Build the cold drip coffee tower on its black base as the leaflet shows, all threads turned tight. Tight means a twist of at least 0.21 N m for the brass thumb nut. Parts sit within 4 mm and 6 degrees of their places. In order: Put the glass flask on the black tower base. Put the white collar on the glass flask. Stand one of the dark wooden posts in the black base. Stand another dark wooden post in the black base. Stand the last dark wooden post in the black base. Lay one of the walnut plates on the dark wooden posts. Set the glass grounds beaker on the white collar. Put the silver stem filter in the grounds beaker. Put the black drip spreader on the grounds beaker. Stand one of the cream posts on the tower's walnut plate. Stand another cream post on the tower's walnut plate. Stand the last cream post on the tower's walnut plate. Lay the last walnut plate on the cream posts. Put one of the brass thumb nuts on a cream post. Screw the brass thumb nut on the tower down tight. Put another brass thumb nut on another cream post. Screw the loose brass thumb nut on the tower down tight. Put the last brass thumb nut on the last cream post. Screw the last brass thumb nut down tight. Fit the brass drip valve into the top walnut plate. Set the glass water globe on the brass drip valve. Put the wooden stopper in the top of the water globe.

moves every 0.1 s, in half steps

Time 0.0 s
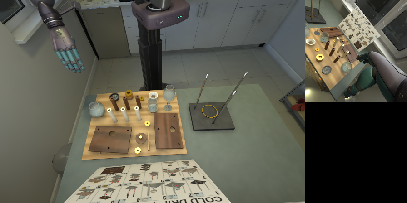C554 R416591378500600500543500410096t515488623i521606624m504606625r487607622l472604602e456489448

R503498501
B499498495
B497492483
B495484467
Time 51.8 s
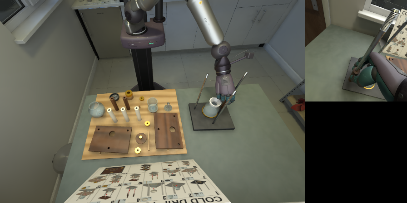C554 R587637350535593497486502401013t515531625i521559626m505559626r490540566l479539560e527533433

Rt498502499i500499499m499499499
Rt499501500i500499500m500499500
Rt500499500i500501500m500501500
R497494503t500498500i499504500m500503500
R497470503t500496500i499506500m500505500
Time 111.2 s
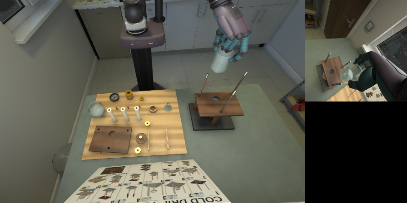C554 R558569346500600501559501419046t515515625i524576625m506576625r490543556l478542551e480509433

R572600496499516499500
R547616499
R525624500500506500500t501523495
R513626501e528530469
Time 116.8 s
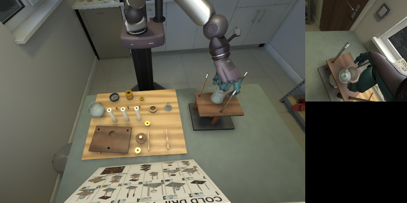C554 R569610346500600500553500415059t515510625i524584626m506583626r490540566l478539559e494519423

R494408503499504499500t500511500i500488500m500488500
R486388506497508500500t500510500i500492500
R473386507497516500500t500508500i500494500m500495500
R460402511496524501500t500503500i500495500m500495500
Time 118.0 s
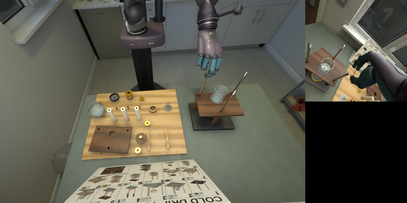C554 R546590350497599490505491401024t515528624i523567626m506567625r490540566l479539559e492505446

R424538517490548501500
R424542517490548501500
R424546517489548500500
R422554518489550500500
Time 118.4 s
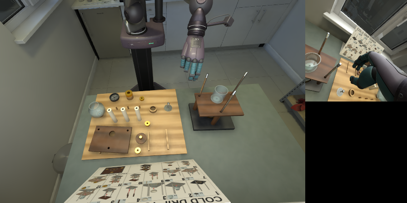C554 R534596352493599486478485403025t515527624i523567626m506567626r490540566l479539559e495505449

R424564520490550501500
R425578518492550500500
R429596517492546500500
R433612515492542500500
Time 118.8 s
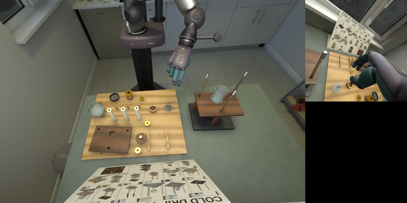C554 R522608355489598484454481414025t515527624i523567626m506567626r490540566l479539559e501507447

R446626514493534501500
R462632510494526500500
R476628507
R487614504e560564452
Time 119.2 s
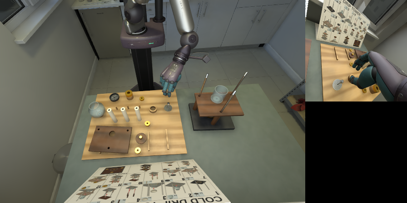C554 R515628356486597482440478423025t515527624i523567626m506567626r490540566l479539559e512516440

R493588504e544552462
R496562504
R497534503500500500500
hold
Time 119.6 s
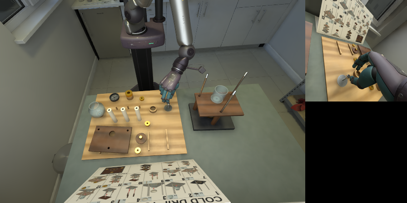C554 R515641356486597482440478424025t515527624i523567626m506567626r490540566l479539559e518523435

hold
hold
hold
R499518501
R499536501
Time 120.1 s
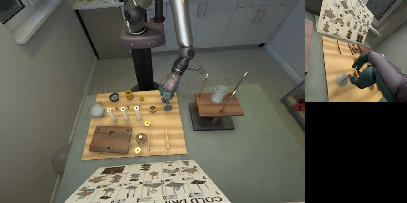C554 R515641356486597482440477424025t515527624i523567626m506567626r490540566l479539559e519524434

R499546501
R499542501
R497526503
hold
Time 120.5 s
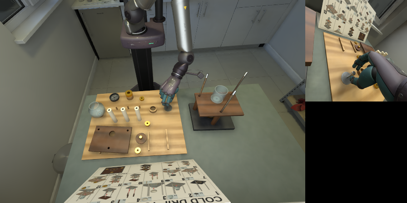C554 R515648356486597482440478424025t515527624i523567626m506567626r490540566l479539559e522529432

hold
R497500503
hold
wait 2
Rt500505500i500494500m500495500
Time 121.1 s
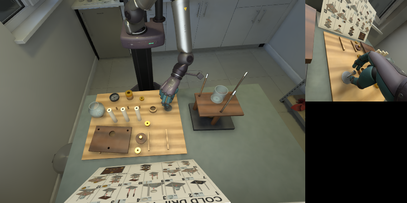C554 R515649356486597482440477423025t515527624i523567626m506567626r490540566l479539559e523529432

hold
Ri500494500m500494500
Rt500504500i500494500m500494500
Ri500494500m500494500
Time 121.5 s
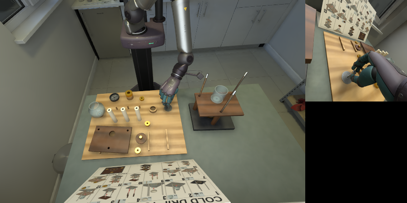C554 R515649356486597482440477423011t515533624i523559626m506559626r490540566l479539559e523529432

Rt500504500i500494499m500494499
Rt500499500i500495499m500494499
Rt500502499i500498499m500499499
Rt500507498i499497499m500498499r500500499l500500499
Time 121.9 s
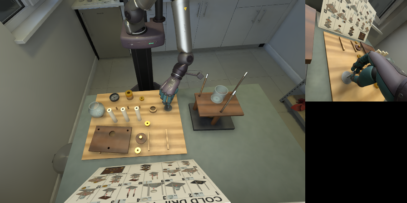C554 R515649356486597482440477424008t515533624i524556625m506555625r490540566l479539559e523529432

Rt501513496i499496498m500497498r500500497l500500497
R499496501i499495498m500496498l501500497
R499482501i499494498m500495498r500500497
R499464501r500500497l501501498
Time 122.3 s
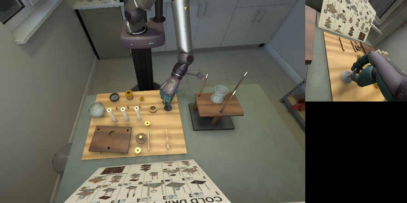C554 R515648356486597482440478424006t515535624i524556625m506556625r490540563l479539556e522529432

R499442501l501501498
R497432503r500500497l500500498
R497436503l500500498
R497450503r500501497l500500498
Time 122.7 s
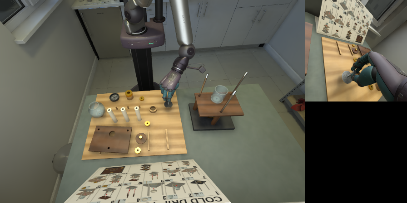C554 R515638356486597482440478424006t515535624i524555625m506555625r490540559l479540554e518522435

R499470501
Rr500501498l500501498
R499494501
hold
Rr499501499l500501499
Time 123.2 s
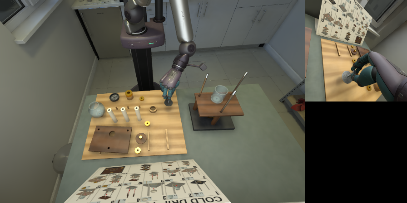C554 R515636356486597482440478423006t515535624i524555625m506555625r490541557l478541551e516520437

hold
R499484501
R499462501t502511497r500502499
R499428501
R496396501
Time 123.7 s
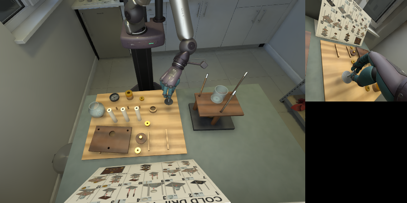C554 R515631356486597482440477424006t516535624i524555625m506555625r490543556l478542551e514518438

R497370503
R499358501
R504352501
R511352500
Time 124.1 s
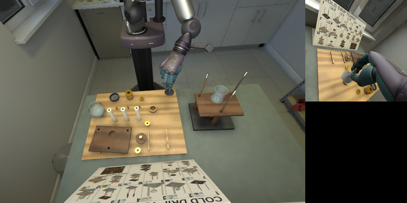C554 R515613356486597482440477424005t516535624i524556625m506555625r490543556l478542551e503509447

R521354499
R535358496
R554368492
R576382489501500499500
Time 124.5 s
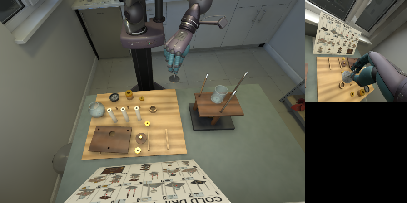C554 R520588355486597482440477424005t516535624i524556625m506555625r490543556l478542551e497504453

R596402483
R616428481
R627456478501500499500
R632480476
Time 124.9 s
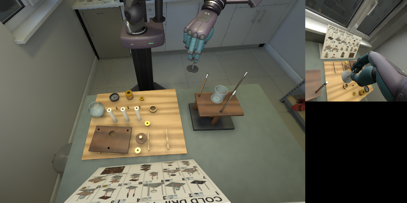C554 R537575352487598483439478423005t516535624i524556625m506555625r490543556l478542551e503507449

R620498479501500499500e574558447
R602508483e564556454
R585518486
R576526486
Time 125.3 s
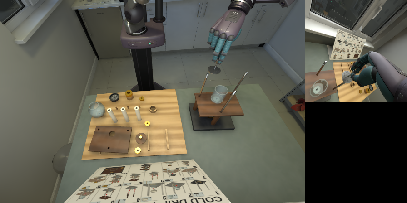C554 R555575349487598484439479423005t516535624i524556625m506555625r490543556l478542551e514516442

R574546489
R569572488501500499500
R554594492
R534602494
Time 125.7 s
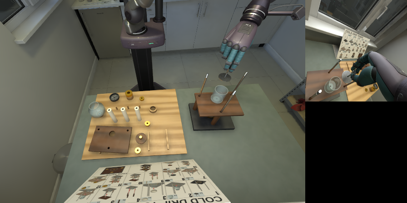C554 R567585346487598485439480423005t516535624i524556625m506555625r490543556l478542551e523526436

R516592499
R504570501
R500546503
R497524503
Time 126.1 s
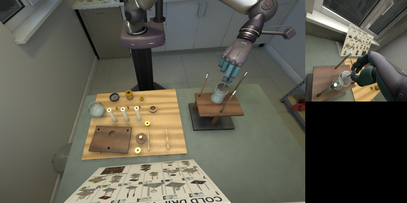C554 R569598346487598485439480423005t516535624i524556625m506555625r490543556l478542551e526530435

hold
hold
hold
hold
R497502503
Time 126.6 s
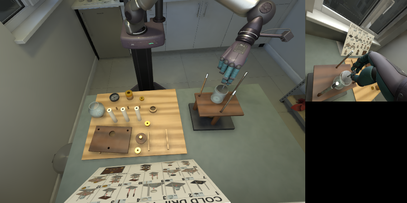C554 R569600346487598485439480423005t516535624i524556625m506555625r490543556l478542551e526530435

R497506503501500499500
R497512503
R497518503
R497530503
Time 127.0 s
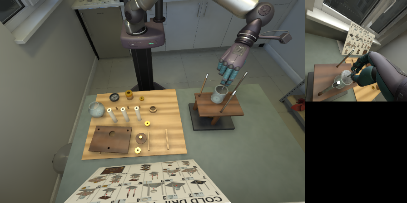C554 R569601346488598485439481423005t516535624i524556625m506555625r490543556l478542551e526531434

R497540503
R497550503
R497552503
R497546503
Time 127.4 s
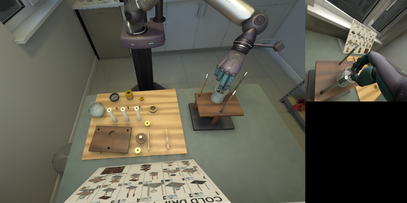C554 R569610346488598486439481423005t516535624i524556625m506555625r490543556l478542551e528533434

R497534503
R497518503
hold
R499502501
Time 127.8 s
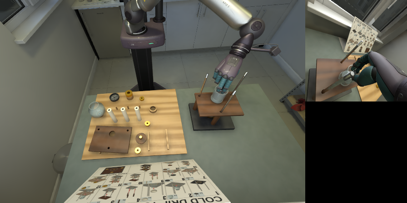C554 R569613346488598485439481423005t516535624i524556625m506555625r490543556l478542551e529534433

hold
hold
hold
Rt501505499i499497499m500498499
Rt500499500i500499500m500499500
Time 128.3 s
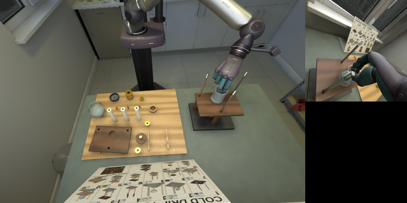C554 R569613346488598485439481423006t516535624i524556626m506555625r490543556l478542551e529535433

Rt500498500i500502500m500502500
Rt500496500i500504500m500505500
Rt500489500i501513500m500514500r500499502l500499501
Rt500474500i500524499m500528499r500496504l501498505
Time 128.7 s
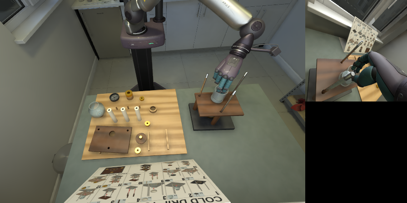C554 R569613346488598485439481423010t516534623i524559625m506559624r490543556l478541551e529535433

Rt499459499i500533499m499538499r500499505l500499504
Rt499452498i500539498m499540499r500499503l501498504
Rt499458494i498530497m500517499r500501504l501499504
Rt499489497i499503500m501498501l501499504
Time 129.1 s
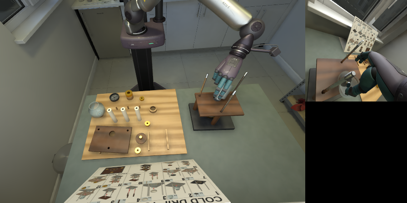C554 R569614346488598486439481423095t516489621i523599623m506599623r490541562l479539556e529535433

Rt501509502i500491502m501491502r500500503
Rt500516504i501490503m500493502
Rt501512503r500499501
Rr500499501
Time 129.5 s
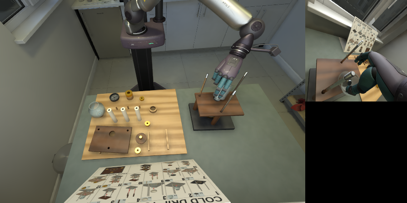C554 R569613346488598485439481423075t516500624i523590625m506590625r490541565l479539559e529535433

Rt499502500r500499501
Rt499501500r500500501
Rt499500500
R497496503t499500500
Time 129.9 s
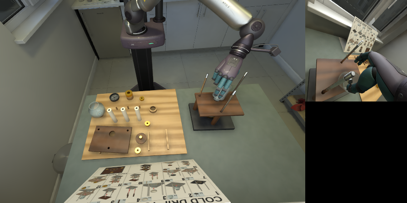C554 R569613346488598485439481423072t515503624i524590626m506590625r490540566l479539559e529535433

R497482503
R497458503
R497424503
R493390504t500499500e475466508
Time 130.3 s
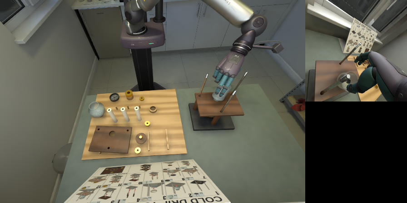C554 R569609346488598485439481423071t515503624i524590626m506590625r490540566l479539559e528533434

R482372507499504499500e466456511
R460370511500506497500t500501500
R432392517500512497500t500502500
R402428524503518497500
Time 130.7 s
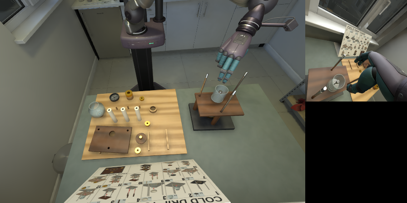C554 R564589347489598485437482425071t515503624i524590626m506590625r490540566l479539559e521524436

R380470529503522497500
R368506532503524494500
R361530533503526494500
R360544535503526494500
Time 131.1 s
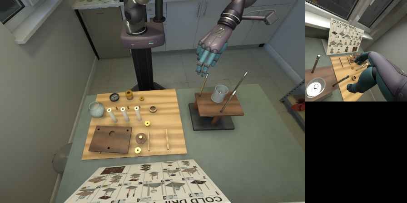C554 R548586351489599488429484432070t515504624i524590626m506590625r490540566l479539559e511515441

R360550535503526494500
R360552535503526494500
R360554535504526496500
R358554533504526496500
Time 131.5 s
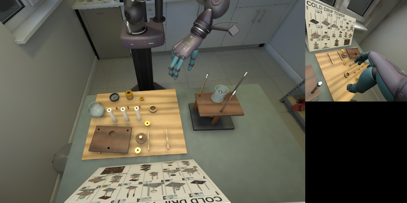C554 R523596357491599491418488444070t515504624i524590626m506590625r490540566l479539559e503509445

R358554533504526496500
R360552535503528494500
R360552535501528496500
R361552536501526496500
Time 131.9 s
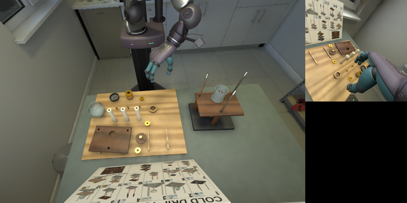C554 R502604362493600494411491456070t515504624i524590626m506590625r490540566l479539559e497506447

R360552535501526496500
R360554535503526494500
R360554535503526494500
R360554535503526494500
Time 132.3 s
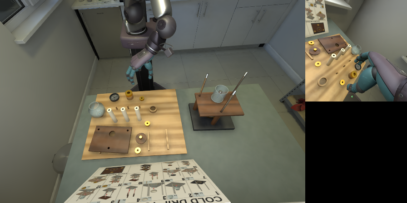C554 R480613367495600496405494469070t515504624i524590626m506590625r490540566l479539559e493505446

R360552535503526494500e470504473
R360552535503526494500
R360554535503526494500
R360556535503526497500
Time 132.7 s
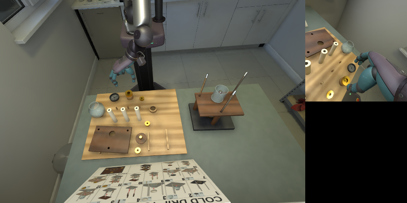C554 R458622372498600498402498483070t515504624i524590626m506590625r490540566l479539559e489506441

R371568532503524497500
R387584528503520497500
R415600522500516497500
R443608517
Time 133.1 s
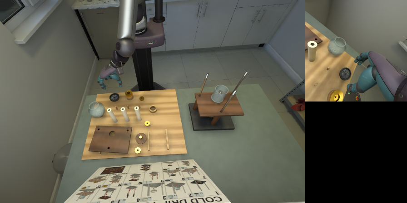C554 R439634376500600500400500494070t515504624i524590626m506590625r490540566l479539559e487512430

R470598510499506499500
R487576507
R494548503
hold
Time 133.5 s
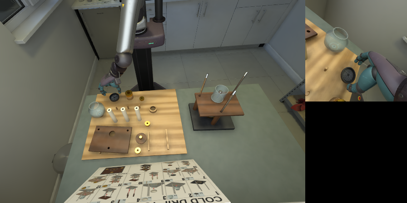C554 R436648377500600500400500497070t515504624i524590626m506590625r490540566l479539559e489521419

R499510501
Re494502497
hold
hold
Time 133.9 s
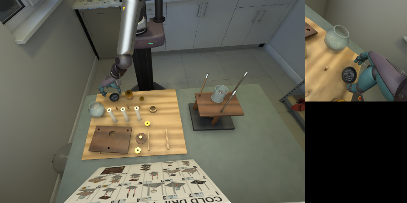C554 R436649377500600500400500497070t515504624i524590626m506590625r490540566l479539559e489522418

hold
R500512503
R500526503
R501540501
